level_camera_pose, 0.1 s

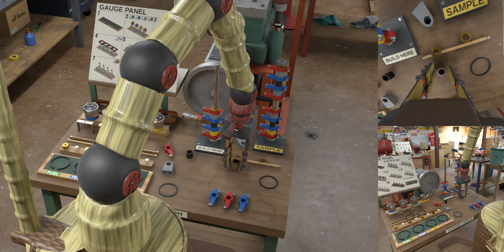R 172 992 1171, 0 100 0, 87 1 -49, 38. Camera 1806, 1 59 81, 100 -2 0
R543748543500600500587501451038

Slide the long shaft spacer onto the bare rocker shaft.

R543748543500600500587501451012
